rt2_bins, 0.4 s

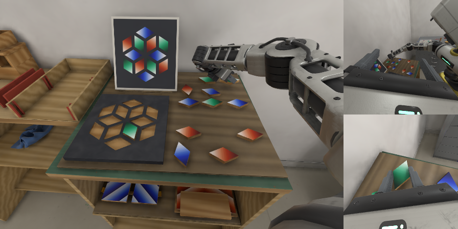R 579 -530 65, 3 -79 -62, -100 -4 0, 42. L 402 184 503, -3 -100 -7, -93 5 -37, 110. Base. Head -25 43. Camera 115 -35 433, 66 -31 -68, -42 -91 0

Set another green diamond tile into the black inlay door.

0 134 196 142 127 127 207 181 128 128 128 128 128 128 0 128 128 128 128 128
